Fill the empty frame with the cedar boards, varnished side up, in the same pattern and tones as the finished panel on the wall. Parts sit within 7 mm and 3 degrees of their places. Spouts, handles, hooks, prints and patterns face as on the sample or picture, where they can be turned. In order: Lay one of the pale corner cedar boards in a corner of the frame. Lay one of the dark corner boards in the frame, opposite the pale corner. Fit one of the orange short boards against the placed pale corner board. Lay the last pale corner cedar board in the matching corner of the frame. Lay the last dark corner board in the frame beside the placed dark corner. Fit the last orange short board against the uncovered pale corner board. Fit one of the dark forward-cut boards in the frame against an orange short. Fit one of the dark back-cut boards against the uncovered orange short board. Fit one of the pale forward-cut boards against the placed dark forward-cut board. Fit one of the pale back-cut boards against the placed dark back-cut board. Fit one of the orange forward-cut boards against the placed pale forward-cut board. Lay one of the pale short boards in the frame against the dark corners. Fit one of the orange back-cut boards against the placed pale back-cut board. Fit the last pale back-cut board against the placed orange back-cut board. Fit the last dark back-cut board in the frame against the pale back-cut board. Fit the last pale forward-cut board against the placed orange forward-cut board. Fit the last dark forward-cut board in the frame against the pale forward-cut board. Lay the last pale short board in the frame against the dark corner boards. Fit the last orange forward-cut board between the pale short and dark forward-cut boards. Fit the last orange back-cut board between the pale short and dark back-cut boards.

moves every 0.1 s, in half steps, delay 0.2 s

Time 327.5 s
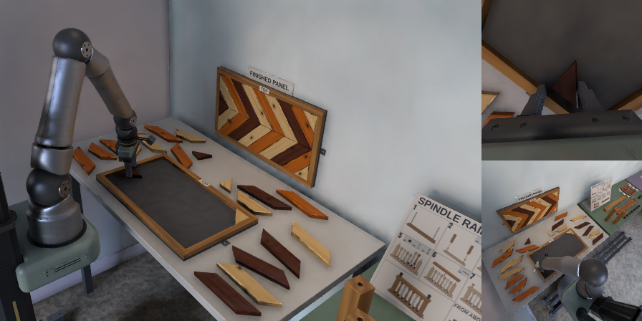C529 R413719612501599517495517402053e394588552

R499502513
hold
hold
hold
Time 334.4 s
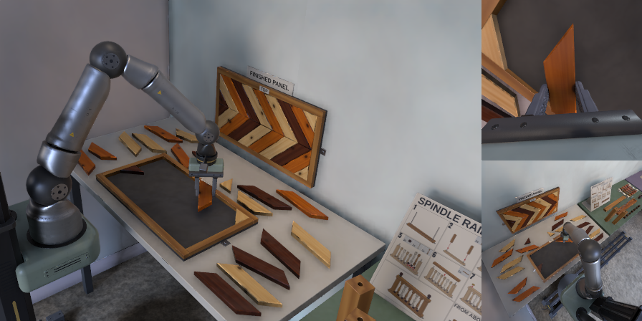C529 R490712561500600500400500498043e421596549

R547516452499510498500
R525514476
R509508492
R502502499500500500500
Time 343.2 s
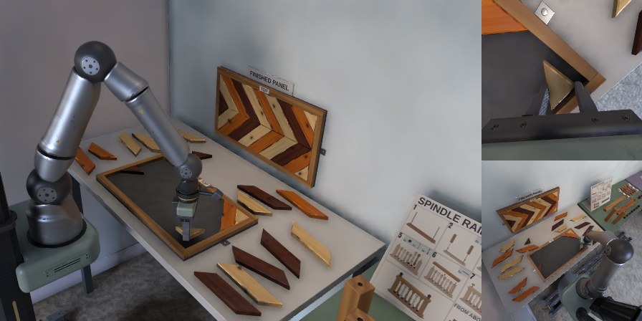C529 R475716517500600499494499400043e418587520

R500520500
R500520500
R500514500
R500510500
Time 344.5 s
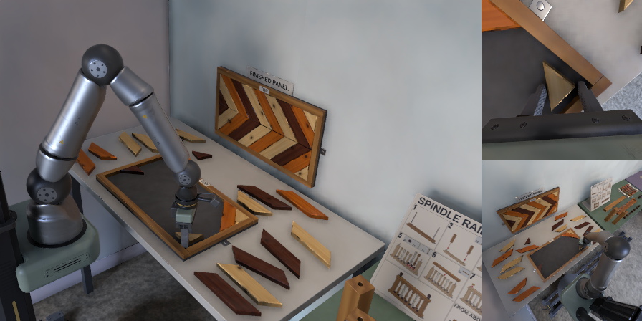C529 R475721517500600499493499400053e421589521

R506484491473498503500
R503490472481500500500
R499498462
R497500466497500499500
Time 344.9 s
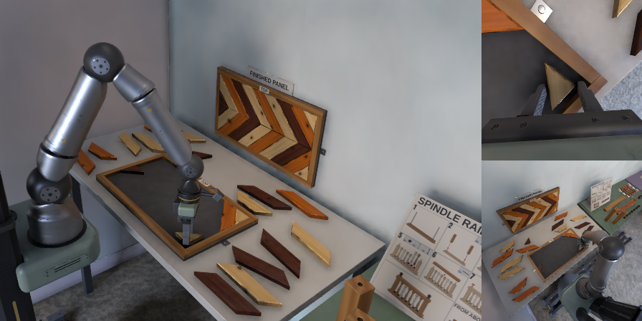C529 R476719516499599484494484401053e421590528

R497500473
R498500487
hold
R501500497
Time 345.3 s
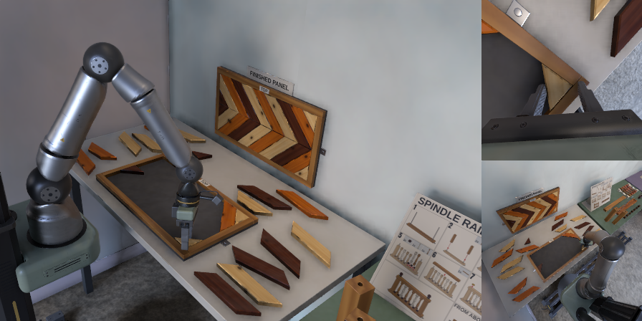C529 R475719509499598482494482402053e421589526

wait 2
R501496502500500500500
R501490509
R500486507
R501484504
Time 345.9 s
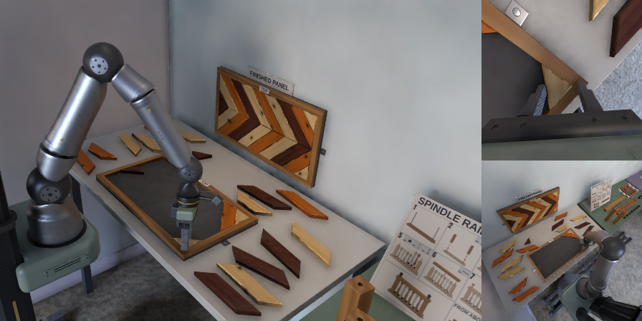C529 R475718509499598482494482402053e420589526

R501480512503500501500
R500476526
R500478558502502499500
R500484591503506501500
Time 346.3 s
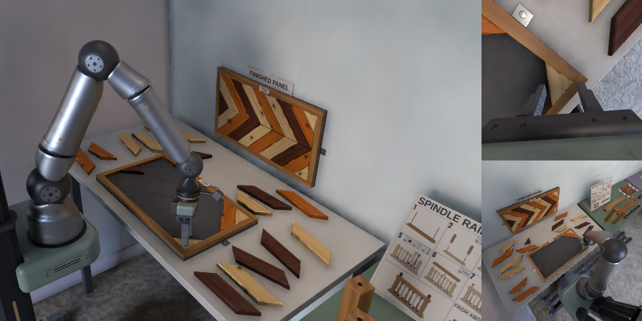C529 R475714512499599483494483402053e416587526

R501490614503506501500
R502496623504506499500
R501498629504506499500
R500500627504506499500
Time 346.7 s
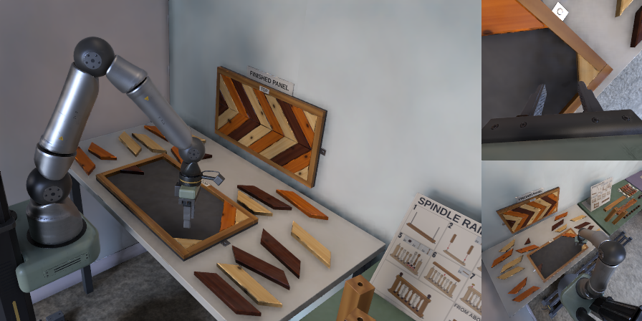C529 R475711533499599485491485402053e414588533

R498500628506506498500
R499500625507506500500
R501500629506506501500
R500502627504506499500
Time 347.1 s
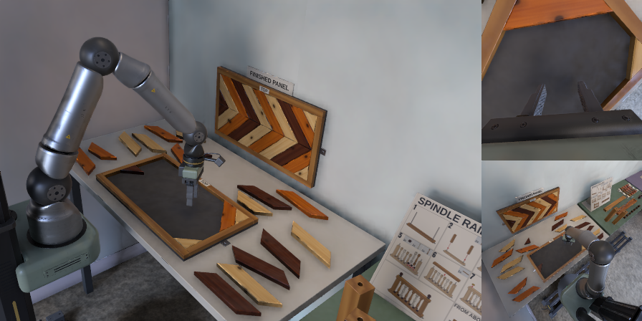C529 R475710561499599489486489402053e415591543

R498502628506506498500
R502500626506506498500
R502500626504504499500
R500500627504504499500
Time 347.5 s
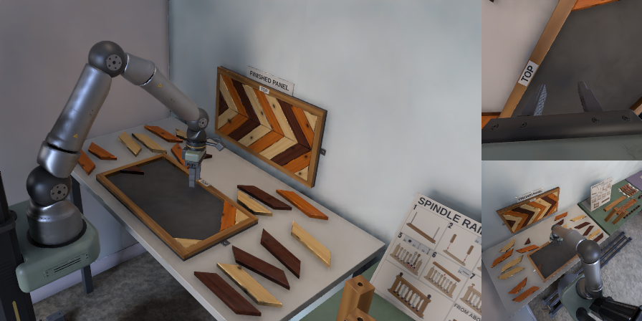C529 R474711589498600492481492402053e417598555

R500500627506506498500
R501502629506506498500
R500504627505506497500
R499508625503506498500
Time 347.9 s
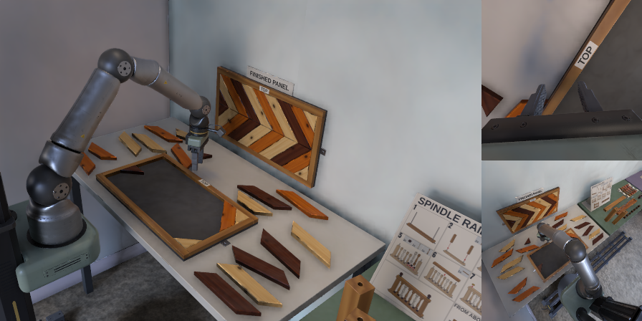C529 R474711618499600496477496403053e419608568

R501514617504506499500
R501522603506504498500
R500524569
R503522537502502499500
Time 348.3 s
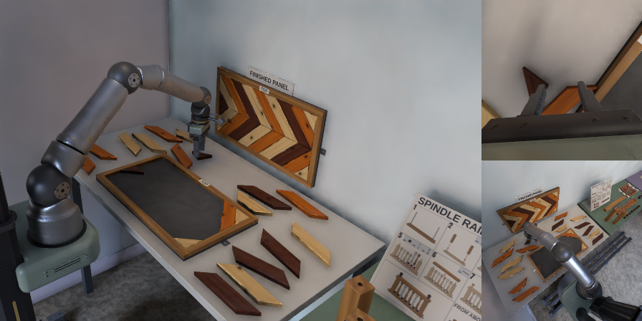C529 R474713645499600498473498404053e421623582

R503522512
R499524503
R500524500
R502524499
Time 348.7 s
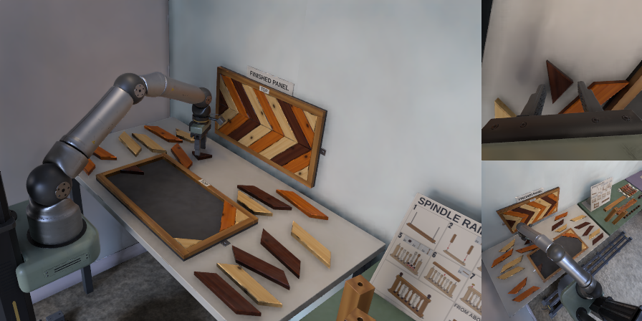C529 R474718652500600499472499404053e422629585

R502520499
R500512500
hold
R500502500
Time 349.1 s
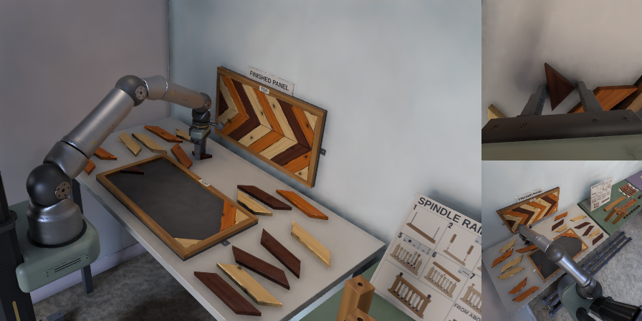C529 R474723652500600500472499404053e422631586

hold
hold
R500500500500500500460
R500500500500500500460
R500500500500500500460
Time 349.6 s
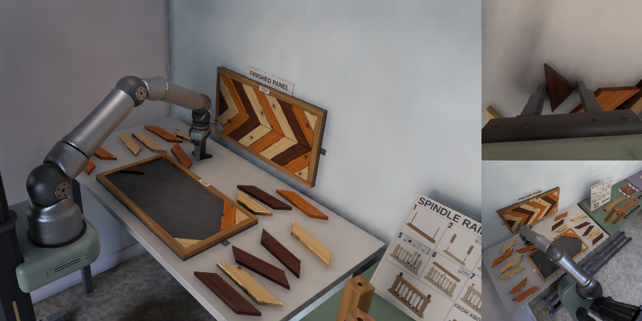C529 R474723652500600500472500404053e423631586

R500500500500500500490
R500496500500500500490
R500486500500500500490
R499474498
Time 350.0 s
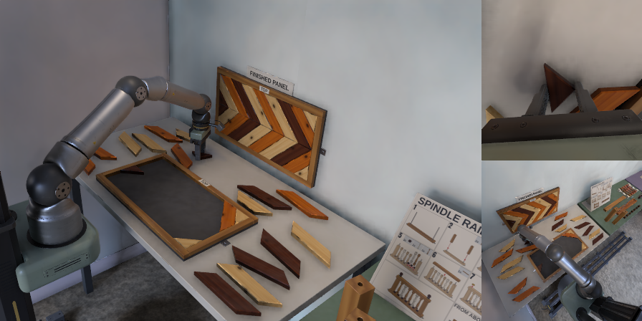C529 R474723652500600500472500404043e422631586

R494464494500506500500
R483458489500514500500
R460462476500530500500
R437472460500548500500
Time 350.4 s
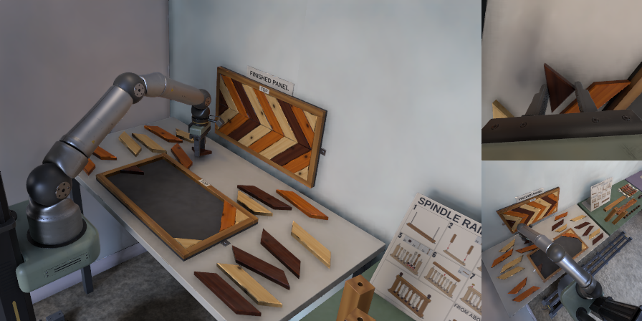C529 R472716651500600500467500406043e420626584

R423480448500562500500
R418488444498568501500
R415496444498568501500
R415500444500568500500
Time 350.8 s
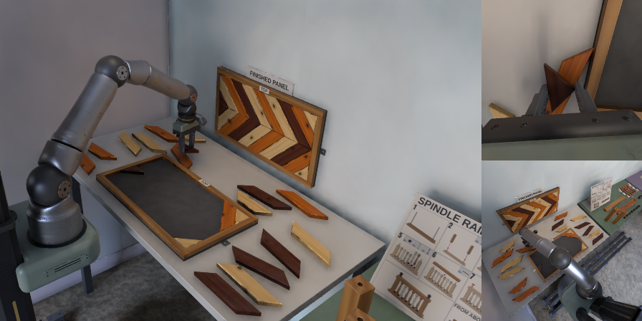C529 R456711640500600500430500429043e407610578

R414502442500570500500
R415506444498568501500
R420510448498564501500
R431514454498556501500
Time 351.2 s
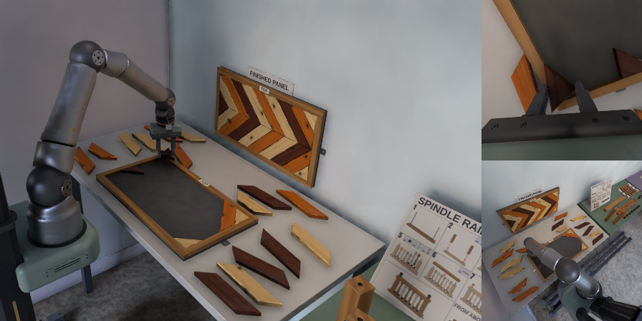C529 R437712627500600500403500474043e392599570

R453516469498538501500
R476514485500520500500
R491508494500508500500
hold
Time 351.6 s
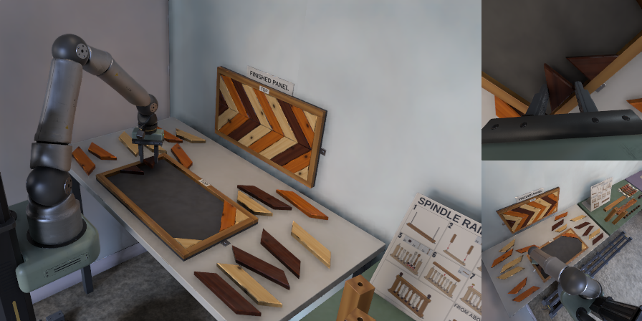C529 R427715620500600500400500505043e385596567

hold
R501510502
R501522502501500502500
R500524500
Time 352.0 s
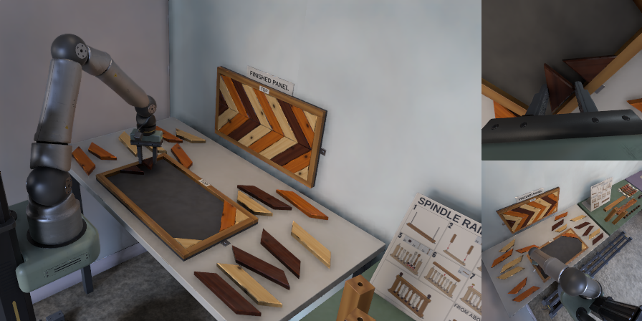C529 R426716620499600500400499505043e385596567

R500520500
R498514501
R500508500
R500504500
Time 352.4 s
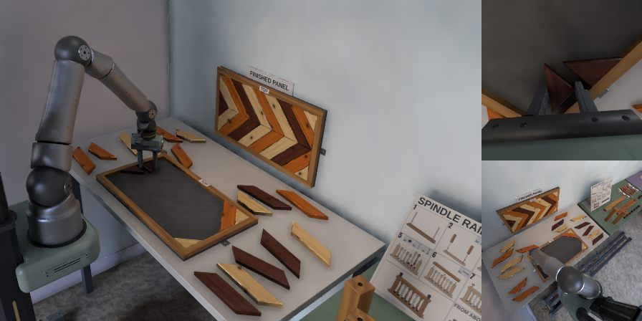C529 R426721620499600500400499505043e386598570

hold
R500500500
hold
R500500500500500500510
hold
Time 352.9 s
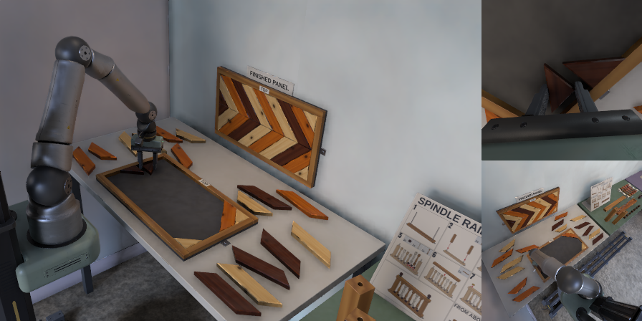C529 R426721620499600500400499505043e386599570

hold
hold
R500498500501500502500
R500492500500500514500
R500486500502500528500
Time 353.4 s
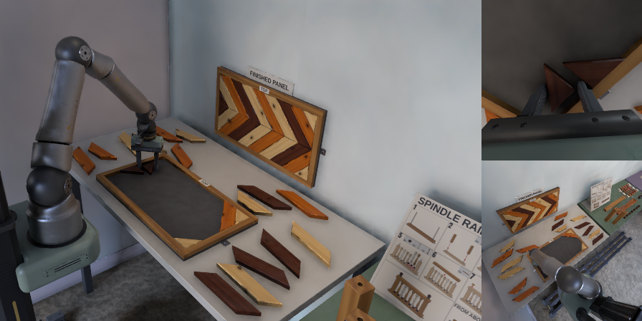C529 R426721620499600500400499505053e387598570

R485488503501500523500
R466494503502500513500
R460498505
R471500503
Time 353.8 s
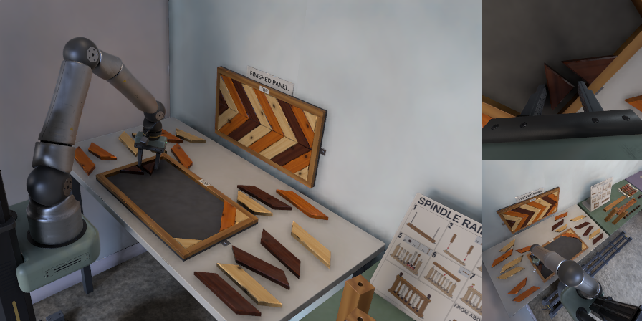C529 R424719620484599501401484505053e392598569

R481500503
R492500503
hold
hold
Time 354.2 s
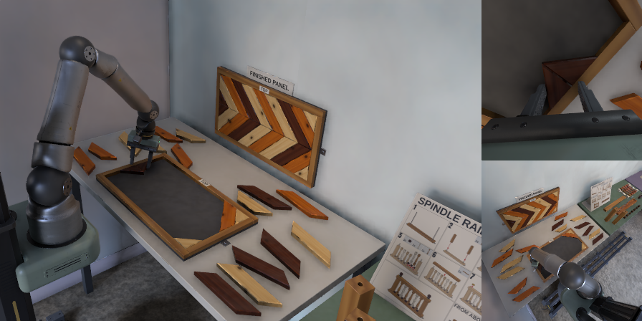C529 R418719621483598501402483505053e390598568

hold
R506496498
R509492496499500498500
R508486497
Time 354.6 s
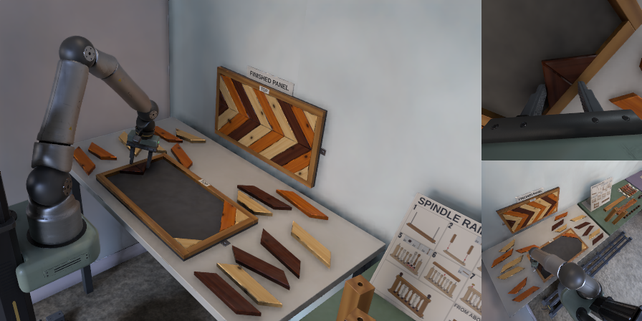C529 R419718621483598501402482505053e390597568

R500482500
R492480506500496500500
R479478512501488497500
R451480530499474496500
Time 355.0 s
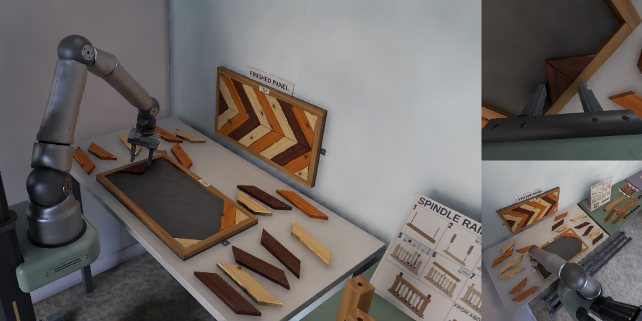C529 R419715621483599501402483504053e389596566

R424482548500458493500
R405490560501448490500
R393496563502444489500
R392502564505444489500
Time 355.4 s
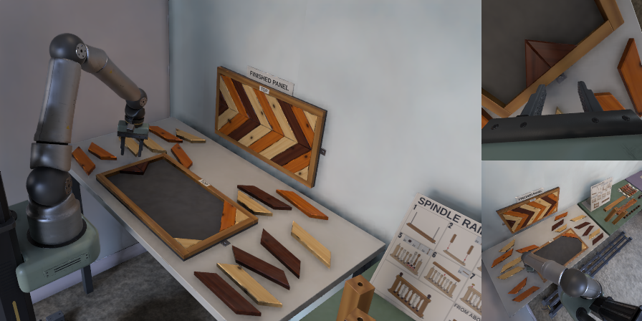C529 R404711630489599497404489476053e381596567

R394508565506444491500
R401514561506446491500
R411522554506454494500
R440524537505470497500
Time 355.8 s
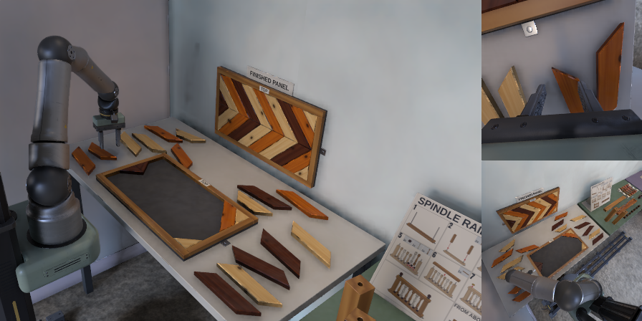C529 R380713644498600498422497437053e371601573

R470522520503484498500
R490522507502494499500
R498524501500498500500
R503526501
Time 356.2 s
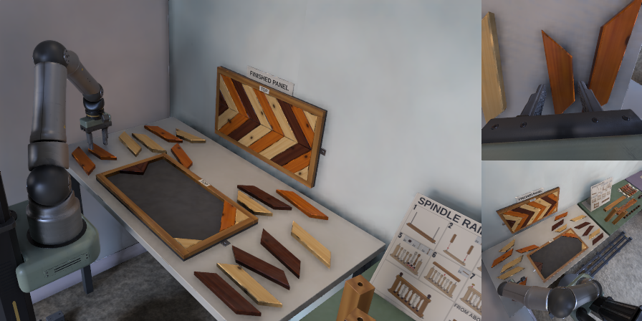C529 R371718649500600500433500426053e367605577

R500522500
R500518500
R500512500
R500506500
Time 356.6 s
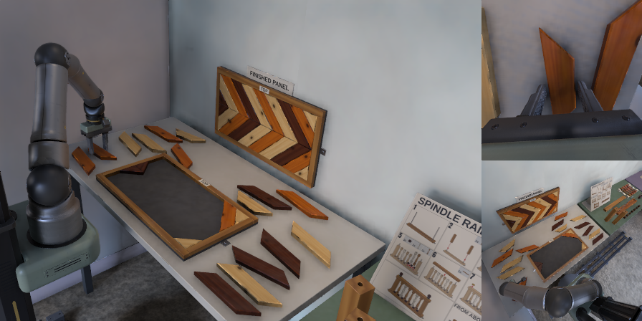C529 R371723649500600500433500426053e367607579

hold
hold
R500500500500500500460
R500500500500500500460
R500500500500500500460
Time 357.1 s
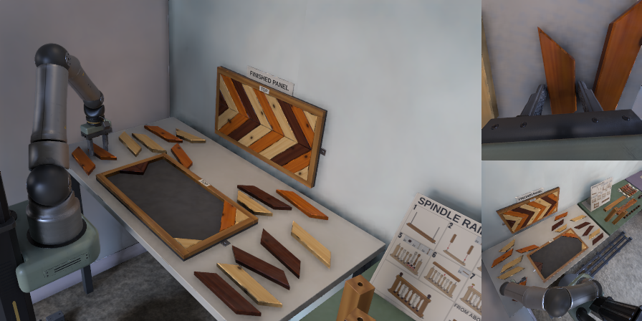C529 R371723649500600500433500426053e367607579

R500500500500500500490
R500492500500500500490
R500480500500500500490
R502468496
R509460489500498500500
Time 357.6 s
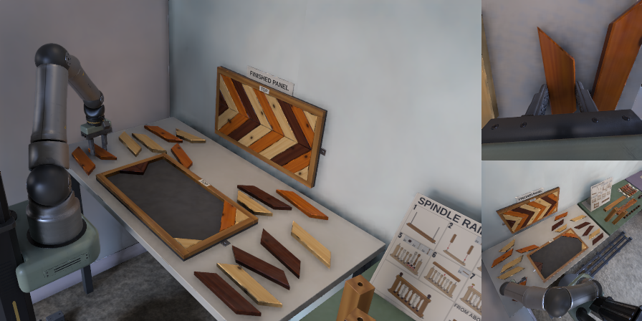C529 R371722649500600500433500426043e367606578

R525460469500496500500
R547466445500492500500
R563476425500488500500
R571486412498486501500
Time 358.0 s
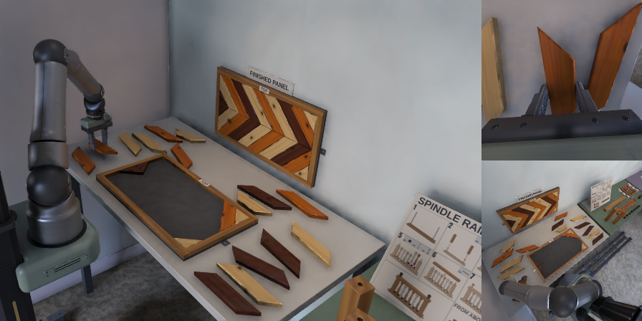C529 R375714644500600500435500424043e370599571

R575494407498486501500
R577498406499486498500
R577500406499484498500
R577500406500484500500
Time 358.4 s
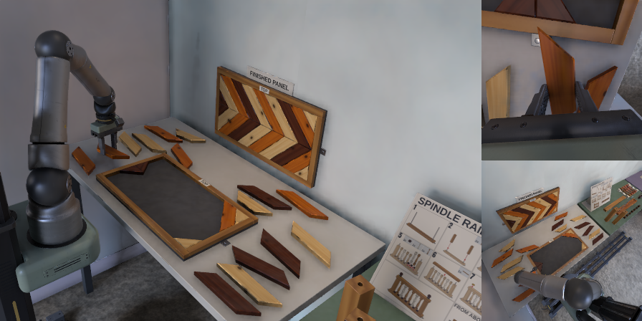C529 R392711625500600500443500418043e379591558

R577500406500486500500
R575498407499486498500
R575500407497486499500
R575500407498486501500
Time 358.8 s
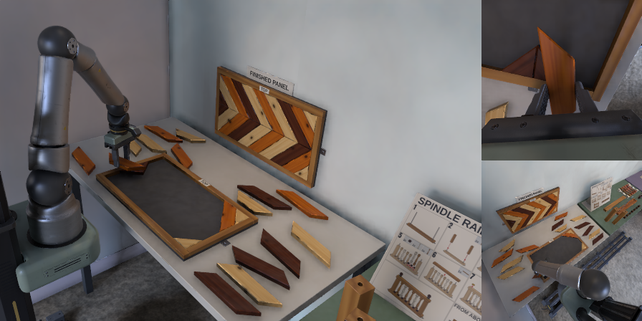C529 R409711604500600501453501412043e386585546

R578500408500486500500
R577500406499486498500
R575500407499486498500
R575500407499484498500
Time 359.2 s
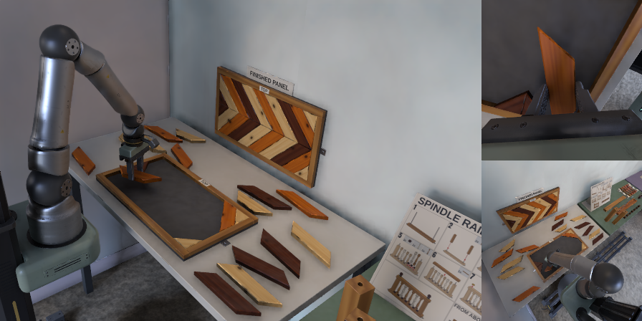C529 R426711584500600501463500407043e391583537

R577500406499484498500
R578500408498486501500
R578500408498486501500
R575500407499486498500
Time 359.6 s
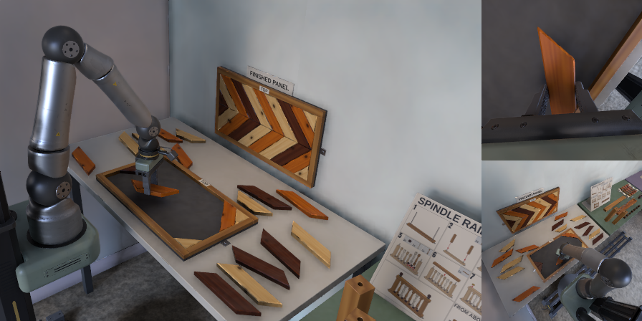C529 R443711563500600500474500403043e396582532

R574500405499486498500
R575502407499484498500
R573508411500486500500
R569512419500486500500
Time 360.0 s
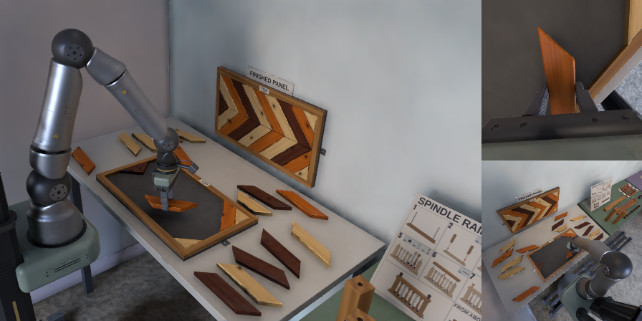C529 R460711543500600500485500401043e405584529

R553516439499490498500
R531516463499494498500
R514512481
hold
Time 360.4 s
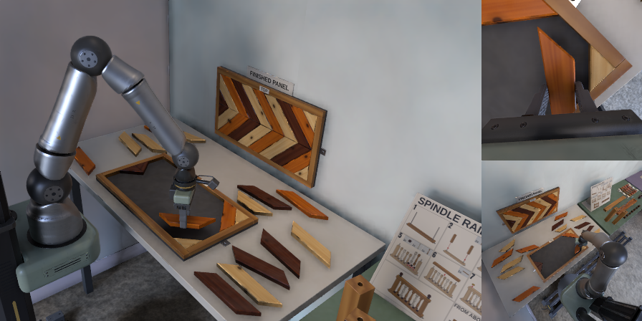C529 R474714527500600500493500400043e415587528

hold
hold
hold
R501510502
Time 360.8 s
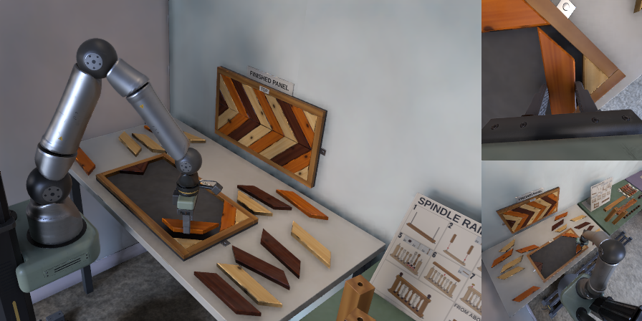C529 R475715526500600500494500400043e416588528

R499520503
R498524501
R500520500
R500514500
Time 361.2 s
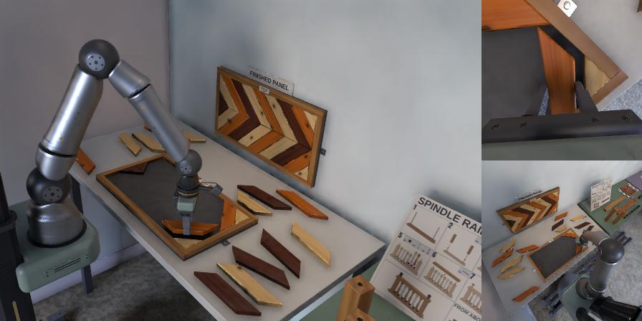C529 R475718526500600500494500400043e419589529

R500508500
R500504500
hold
hold
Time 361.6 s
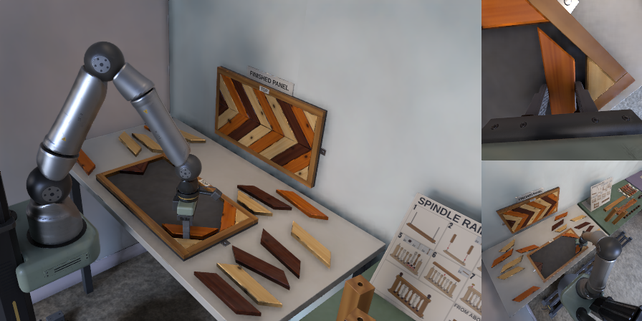C529 R475721526500600500494500400043e420590530

R500500500500498500510
hold
hold
hold
R500500500497502499500
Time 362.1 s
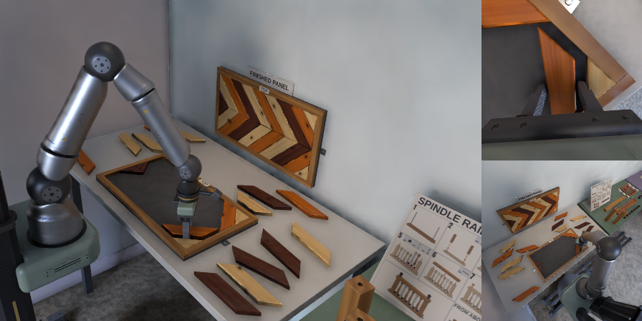C529 R475721526500600500495500400053e420590530

R498492501484500501500
R498484501471500503500
R501486490475500502500
R502494474487500502500
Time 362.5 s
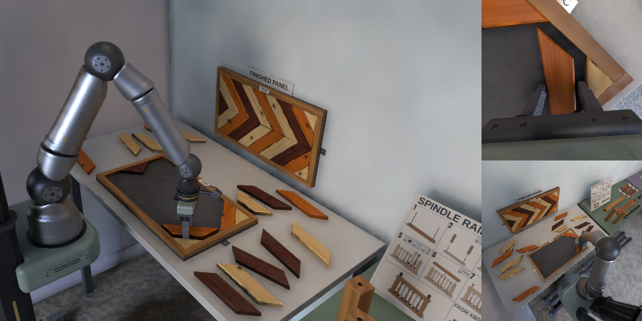C529 R475720526500600492495492400053e418590536

R505500471494500502500
R503500479
R501500487
R500500493
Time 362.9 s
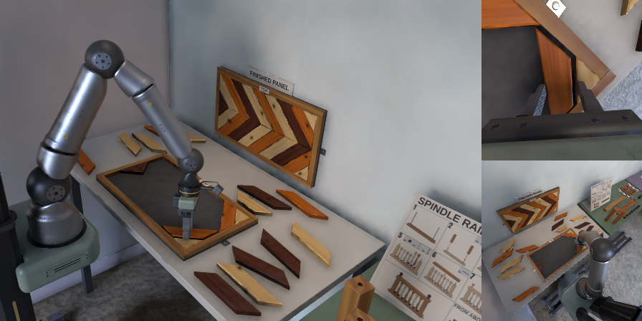C529 R475719521499598482495482402053e419591537

hold
hold
R499496503
R501492509502500499500
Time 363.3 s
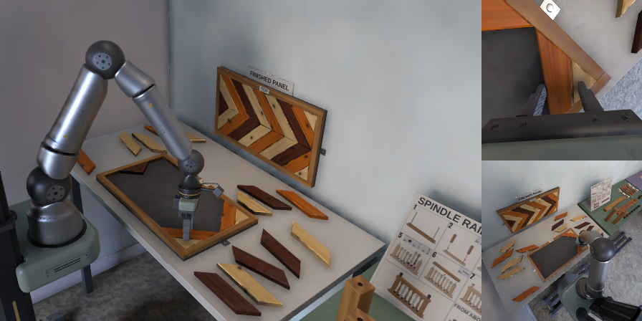C529 R475719520499598482495482402053e419591537

R501486509
R501482502
R504478492500504500500
R510476479503510501500
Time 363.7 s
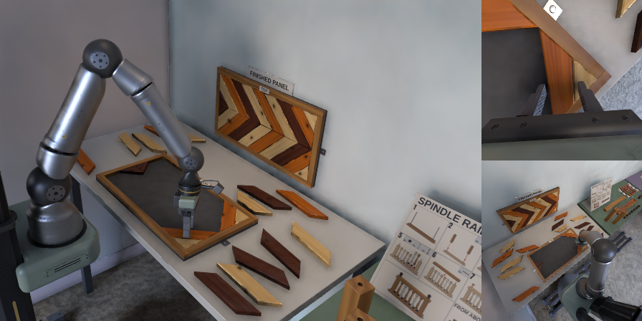C529 R475716521499599483495483402053e417590536

R525480450504522499500
R537484422508536497500
R550490405511546498500
R553496395511550498500
